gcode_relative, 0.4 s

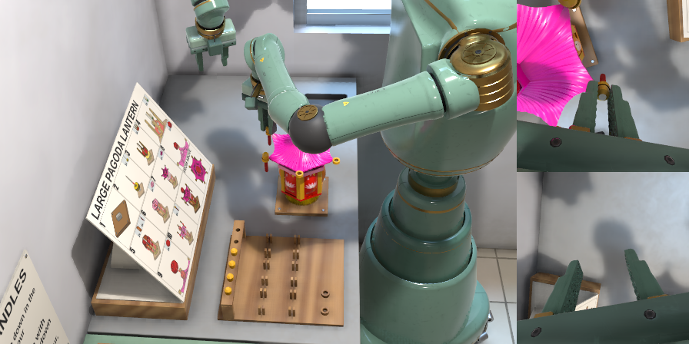R 538 -199 264, 6 -26 -96, -97 -22 0, 50. L 415 -29 184, 0 1 -100, 77 -64 -1, 14. Base. Camera 474 1182 1220, -2 -72 -70, -100 7 -5

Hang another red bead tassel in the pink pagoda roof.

T2 G91 G1 X0.0 Y0.0 Z0.0 A-0.1 B0.0 C0.0 S27.6
